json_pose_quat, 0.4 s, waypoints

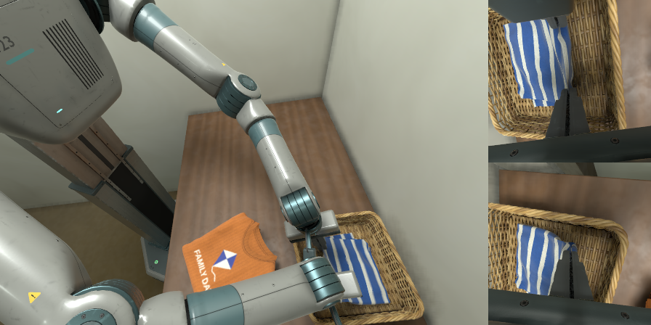R 780 -148 64, 28 15 -95, -87 -37 -32, 2. L 731 -33 63, 31 6 -95, -87 -37 -31, 3. Base. Camera 657 -276 764, -29 54 -79, 94 33 -12
{"right": {"position": [0.780, -0.148, 0.064], "rotation": [0.141, -0.824, 0.543, -0.078], "gripper": 0.002}, "left": {"position": [0.731, -0.033, 0.063], "rotation": [0.114, -0.820, 0.549, -0.115], "gripper": 0.003}, "base": [0.000, 0.000, 0.000]}

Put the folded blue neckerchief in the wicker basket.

{"right": {"position": [0.764, -0.155, 0.042], "rotation": [0.122, -0.827, 0.545, -0.064], "gripper": 0.000}, "left": {"position": [0.715, -0.039, 0.042], "rotation": [0.100, -0.820, 0.554, -0.106], "gripper": 0.000}, "base": [0.000, 0.000, -0.001]}
